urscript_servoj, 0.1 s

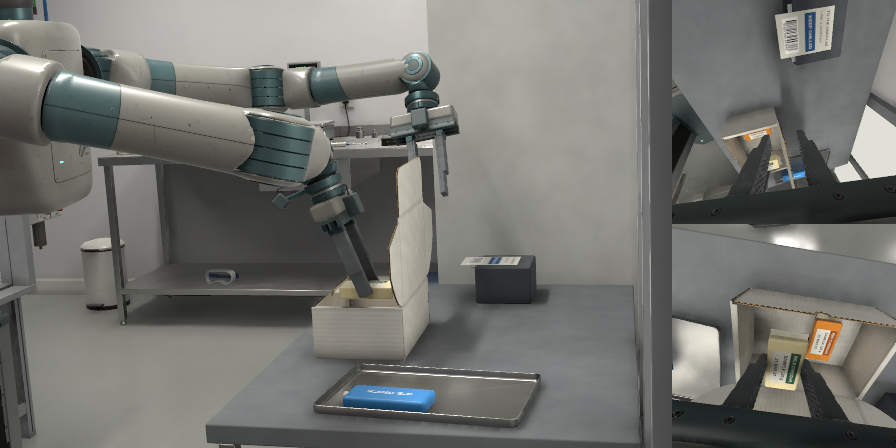R joints 76 0 -95 92 55 -91 105, 594 110 960, 35 -7 -93, 19 98 0, 51. L joints 78 49 -73 69 107 -83 -86, 714 344 1087, 4 -49 -87, 97 -20 16, 40. Torso joints 830. Base. Camera 687 -1629 1366, -8 98 -17, 100 7 -6
servoj([1.3265, 0.0073, -1.6625, 1.6117, 0.9647, -1.5837, 1.8343]) # right
rq_move(153) # right
servoj([1.3660, 0.8620, -1.2743, 1.2117, 1.8680, -1.4446, -1.4992]) # left
rq_move(175) # left
set_torso([0.830])
set_base([0.000, 0.000, 0.0000])

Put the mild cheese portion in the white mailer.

servoj([1.2608, -0.0034, -1.7184, 1.5537, 0.8942, -1.5167, 1.8349]) # right
rq_move(165) # right
servoj([1.3646, 0.8620, -1.2745, 1.2116, 1.8678, -1.4432, -1.5000]) # left
set_torso([0.831])
set_base([0.000, 0.000, -0.0002])
